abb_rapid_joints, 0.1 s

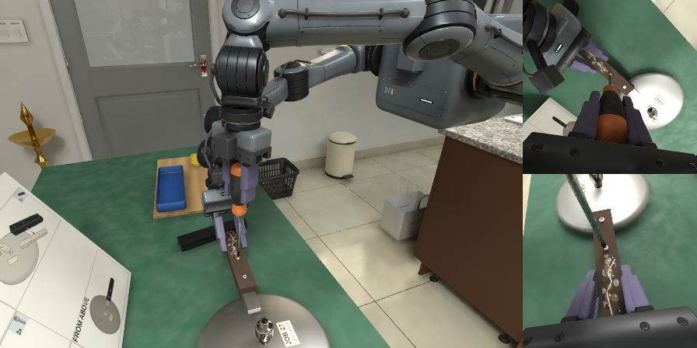R joints 80 -7 -94 27 -48 31 -131, 664 133 55, 8 70 -71, 99 -11 0, 33. L joints 112 7 -123 45 -81 35 151, 660 179 211, 5 -1 -100, -44 90 -3, 30. Torso joints 394. Base. Camera 827 650 499, -36 -81 -45, -91 41 0
T_ROB_R: MoveAbsJ [80.4,-7.5,-94.4,26.6,-47.6,31.1,-130.6], vmax, fine, tool0;
T_ROB_R: g_MoveTo 32.5;
T_ROB_L: MoveAbsJ [111.6,7.2,-123.4,44.8,-81.3,35.1,150.8], vmax, fine, tool0;
T_ROB_L: g_MoveTo 29.7;
Set_torso [393.7];
Set_base [0.0,0.0,0.0];

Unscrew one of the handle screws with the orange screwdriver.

T_ROB_R: MoveAbsJ [80.5,-7.4,-94.2,26.9,-47.7,30.9,-130.5], vmax, fine, tool0;
T_ROB_R: g_MoveTo 0.0;
T_ROB_L: MoveAbsJ [114.7,6.5,-130.4,48.5,-75.8,41.0,133.3], vmax, fine, tool0;
T_ROB_L: g_MoveTo 0.2;
Set_torso [392.3];
